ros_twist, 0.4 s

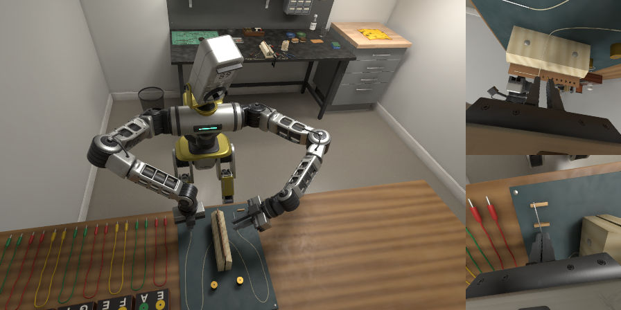R 414 -112 887, 0 -1 -100, -9 100 -1, 1. L 485 50 978, -1 -82 -58, 100 -2 0, 14. Base. Camera 915 -106 1808, -67 19 -72, 20 98 7

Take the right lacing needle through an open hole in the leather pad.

right_twist: {linear: {x: 0.038, y: 0.003, z: 0.082}, angular: {x: 0.00, y: 0.00, z: -0.95}}
right_gripper: {position: 0.000}
left_twist: {linear: {x: 0.002, y: -0.027, z: -0.027}, angular: {x: 0.00, y: 0.00, z: 0.00}}
left_gripper: {position: 0.014}
cmd_vel: {linear: {x: 0.000, y: 0.000}, angular: {z: 0.000}}
